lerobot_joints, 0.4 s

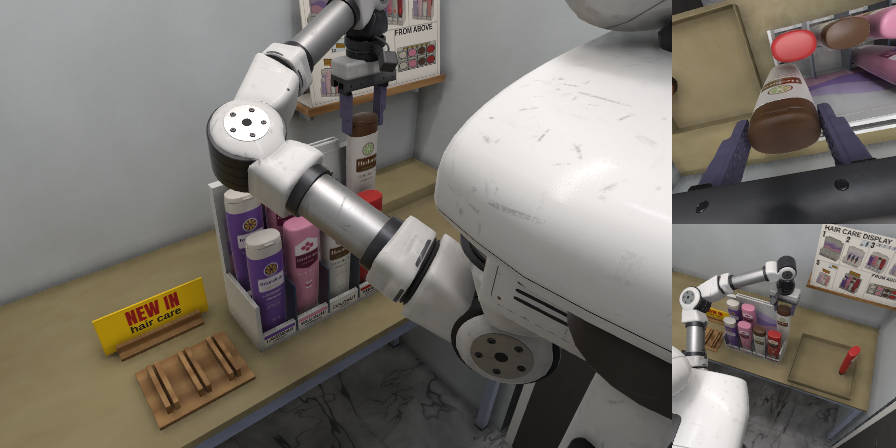R joints -21 109 69 92 69 109 111, 662 -237 356, 0 -1 -100, 17 99 -1, 62. Torso joints 689. Base. Camera 118 397 701, 57 -59 -57, -72 -70 0
{"j1.pos": -20.7, "j2.pos": 109.1, "j3.pos": 68.7, "j4.pos": 92.4, "j5.pos": 68.5, "j6.pos": 108.9, "j7.pos": 110.6, "grip.pos": 57, "t1.pos": 688.8, "forward.pos": 0.0, "left.pos": 0.0, "turn_left.pos": 0.0}

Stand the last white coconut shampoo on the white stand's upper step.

{"j1.pos": -33.2, "j2.pos": 109.8, "j3.pos": 67.9, "j4.pos": 96.4, "j5.pos": 66.4, "j6.pos": 108.2, "j7.pos": 118.6, "grip.pos": 51, "t1.pos": 688.9, "forward.pos": 0.0, "left.pos": 0.0, "turn_left.pos": 0.0}
